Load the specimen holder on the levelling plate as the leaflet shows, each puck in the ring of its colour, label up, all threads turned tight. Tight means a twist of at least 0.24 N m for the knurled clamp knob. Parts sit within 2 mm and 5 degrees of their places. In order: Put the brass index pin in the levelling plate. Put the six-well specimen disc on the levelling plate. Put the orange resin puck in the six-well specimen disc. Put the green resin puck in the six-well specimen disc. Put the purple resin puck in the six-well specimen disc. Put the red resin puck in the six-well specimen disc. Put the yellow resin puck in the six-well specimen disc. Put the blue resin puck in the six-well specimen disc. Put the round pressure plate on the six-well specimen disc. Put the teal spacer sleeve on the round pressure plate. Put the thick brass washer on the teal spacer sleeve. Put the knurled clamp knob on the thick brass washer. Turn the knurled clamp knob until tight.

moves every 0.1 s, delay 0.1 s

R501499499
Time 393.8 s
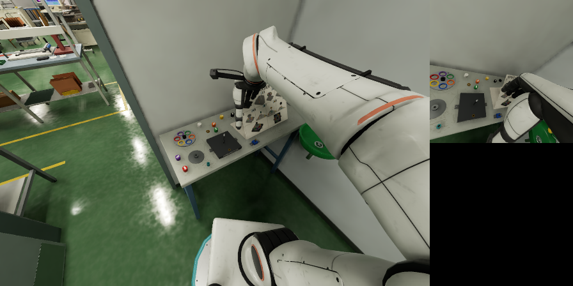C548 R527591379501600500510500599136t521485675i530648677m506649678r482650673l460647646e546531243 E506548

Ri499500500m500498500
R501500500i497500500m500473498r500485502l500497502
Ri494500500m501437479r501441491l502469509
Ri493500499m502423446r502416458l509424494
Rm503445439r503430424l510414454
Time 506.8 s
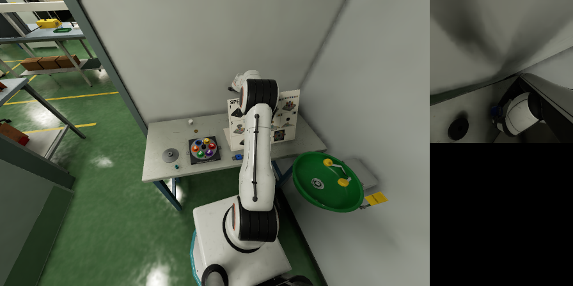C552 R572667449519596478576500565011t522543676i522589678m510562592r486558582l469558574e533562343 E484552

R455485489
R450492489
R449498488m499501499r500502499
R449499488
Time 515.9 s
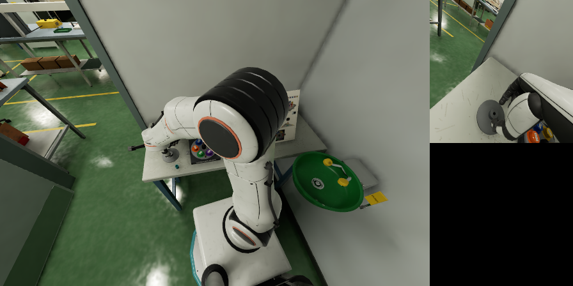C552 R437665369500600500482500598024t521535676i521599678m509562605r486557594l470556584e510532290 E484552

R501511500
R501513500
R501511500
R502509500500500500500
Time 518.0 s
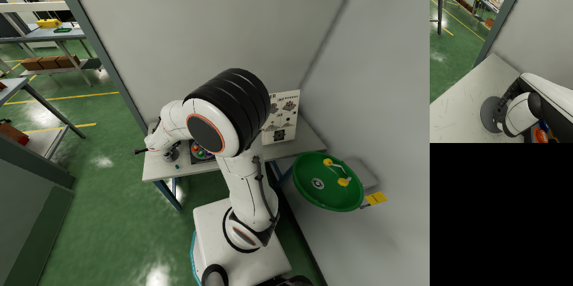C552 R437672369500600500482500598010t522545676i522590677m510562590r486558581l469559573e506533292 E484552

R504467500500498500500t501507499i501493499r500502499
R507460500500496500500i500497500r499502499
R514461502499492500500t500505499i500496499
R517474502499490500500t499497502i499503502m499498517r500497514l501496513
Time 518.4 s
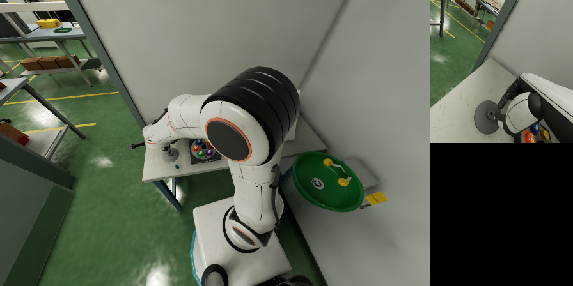C552 R438659369500600501479499598001t522552674i523584676m510564589r486560580l469559572e514531287 E484552

R511488502t499497502i499503502
Rt499498502i499502502
Rt500503501i500497501
R501499500500500500500t500504500i500496500
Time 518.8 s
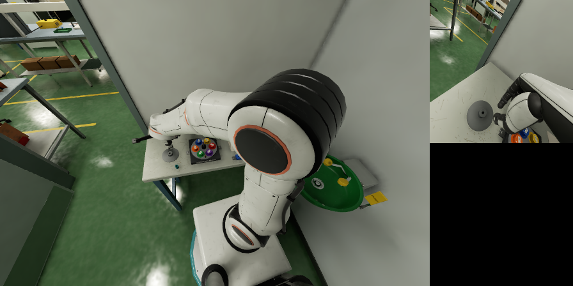C552 R442652370500600500470500596002t521550676i522586678m509562605r486557593l470555585e521529283 E484552

Rt500505500i501494500
Rt500505500i501494500
Ri501495500
Rt500504500i501494500
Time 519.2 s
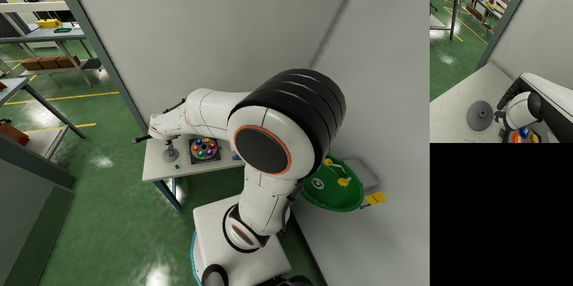C552 R442652370500600500470500595000t521555677i523580679m509562606r486557594l470555585e521529283 E484552

R501500499500499500500t500495500i500503500
R500501499500497500500t500489500i499509500
R499501500500493500500t500484500i498516500
R498503500500489500500t500482500i498518500
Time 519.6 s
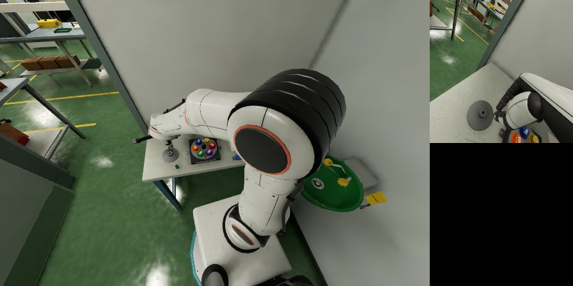C552 R442653370500600500467500594001t522550677i523583678m509562606r486557594l470555585e521529283 E484552

R498504499500486501500
R498505499500485501500
R498504500500485501500
R498503500500487501500
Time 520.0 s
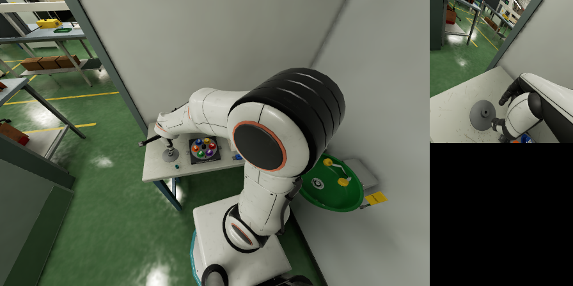C552 R441654370500600500450500587023t521536677i522598678m509562606r486557594l470555585e521529284 E484552

R499502500500490501500
R499502499500491500500
R498502499500490500500
R498503500500490501500
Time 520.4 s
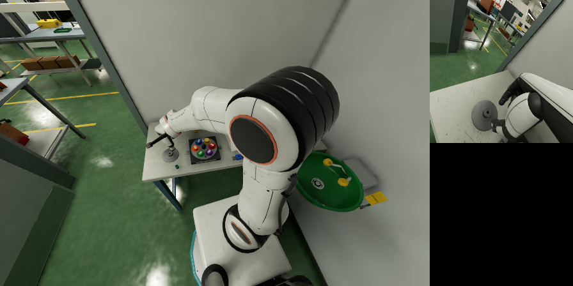C552 R440656370501600500436500577024t521535677i522598678m509562606r486557594l470555585e520530286 E484552

R499503500500491501500
R499502499500491500500
R498502498500489500500
R498503499500487501500
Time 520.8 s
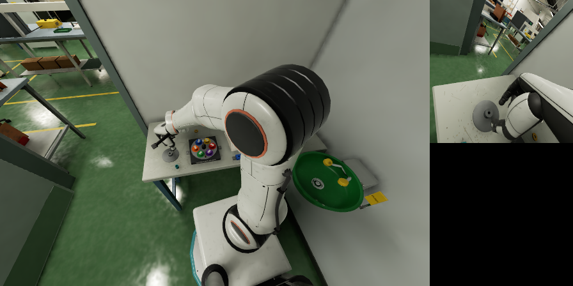C552 R439658370501600500425500567024t521535677i522598678m509562606r486557594l470555585e519530288 E484552

R497504500500486501500
R497504500500485501500
R497505499500484501500
R498506499500486501500
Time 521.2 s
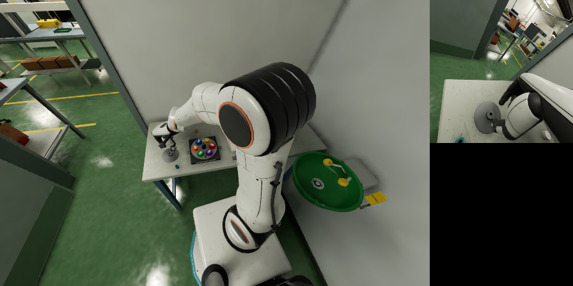C552 R437660369500600500413500549024t521535677i522598678m509562606r486557594l470555585e517531292 E484552

R498506500500490501500
R500508500499494500500
R501507500500497500500
R501504499
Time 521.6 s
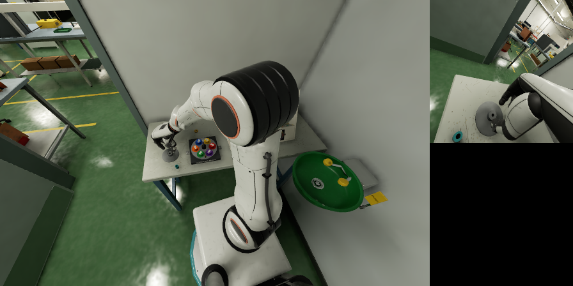C552 R436663369500600500406500534024t521535677i522598678m509562606r486557594l470555585e514533297 E484552

hold
hold
hold
hold
R501505500
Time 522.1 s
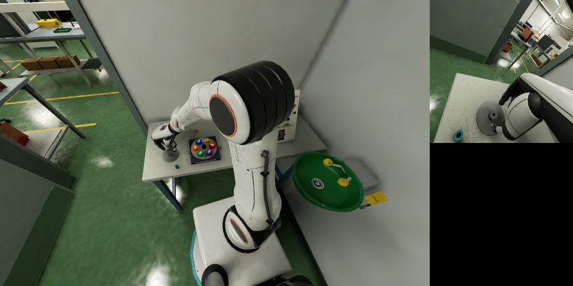C552 R436664369500600501406500534024t521535677i522598678m509562606r486557594l470555585e514533298 E484552

R502510500499499500500
R502513500
R501512500
R501509499
